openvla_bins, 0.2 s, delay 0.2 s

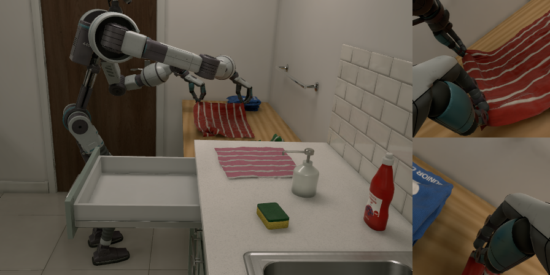R 240 -238 2530, -4 94 32, 100 3 4, 0, tips 22 52 152, 30 69 154, 6 69 153. L -55 -249 2519, 8 94 32, -100 5 7, 0, tips 22 -53 151, 30 -67 153, 6 -67 154. Base. Camera 1503, 5 -94 -33

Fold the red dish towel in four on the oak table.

127 139 141 128 128 128 0 128 128 128 128 128 128 128 128 128 127 138 141 127 127 132 0 128 128 128 128 128 128 128 128 128 128 128 128
